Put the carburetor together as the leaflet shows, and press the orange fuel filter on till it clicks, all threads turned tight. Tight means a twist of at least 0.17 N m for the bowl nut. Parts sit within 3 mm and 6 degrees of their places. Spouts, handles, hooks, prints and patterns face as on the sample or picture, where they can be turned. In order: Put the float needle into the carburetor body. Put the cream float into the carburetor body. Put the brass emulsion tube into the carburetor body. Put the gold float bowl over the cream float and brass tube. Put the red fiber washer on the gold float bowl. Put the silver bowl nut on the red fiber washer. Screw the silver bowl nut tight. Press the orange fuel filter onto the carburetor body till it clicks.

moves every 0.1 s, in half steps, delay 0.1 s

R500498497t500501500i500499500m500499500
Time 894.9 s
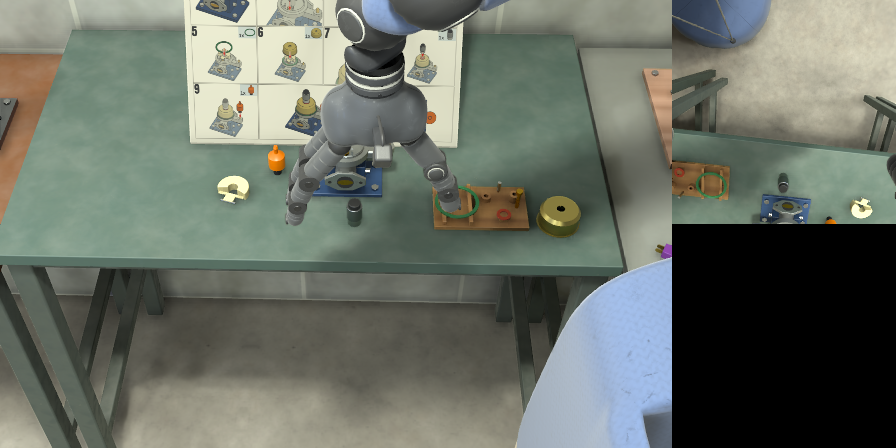C548 R507691431500600500400500497152t500408677i515590678m485590678e614576450

R500496497t500509500i500491500m500491500
R500490497t500512500i500488500m500488500
R500488497t500511499i500489499m500489499
Rt500508499i500490499m500490499
Rt500507500i500489500m500489500
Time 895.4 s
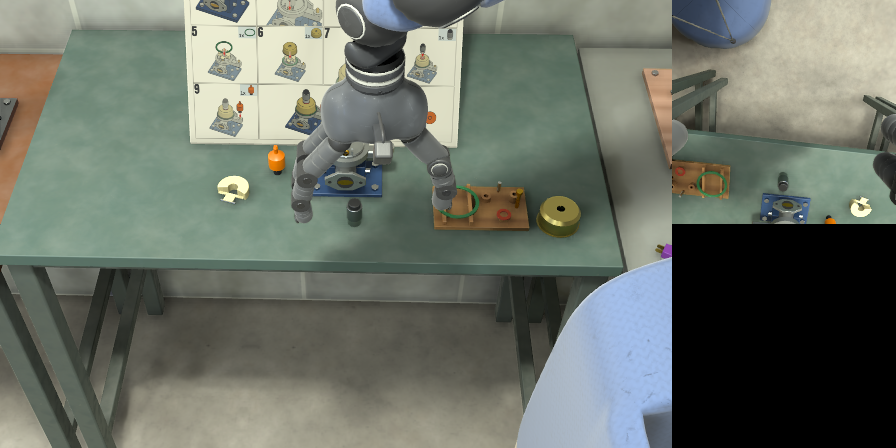C548 R507689431500600500400500497136t500420677i515578678m485578678e615575450

Rt500506500i500488500m500488500
Rt500506500i500488500m500488500
Rt500507500i500488500m500488500
Rt500508500i500488500m500488500
